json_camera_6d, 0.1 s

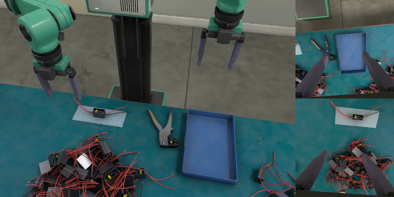R -251 -12 727, 0 66 75, 98 14 -12, 80. L 200 -105 724, 0 66 75, 98 14 -12, 80. Camera 759, 0 -66 -75
{"right": {"position": [-0.251, -0.012, 0.727], "rotation": [0.180, -0.738, 0.651, 0.984, 0.136, -0.118], "gripper": 0.080}, "left": {"position": [0.200, -0.105, 0.724], "rotation": [0.180, -0.738, 0.651, 0.984, 0.135, -0.119], "gripper": 0.080}}

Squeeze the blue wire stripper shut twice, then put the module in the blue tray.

{"right": {"position": [-0.251, -0.011, 0.727], "rotation": [0.180, -0.738, 0.651, 0.984, 0.136, -0.118], "gripper": 0.080}, "left": {"position": [0.200, -0.105, 0.724], "rotation": [0.180, -0.738, 0.651, 0.984, 0.135, -0.119], "gripper": 0.080}}
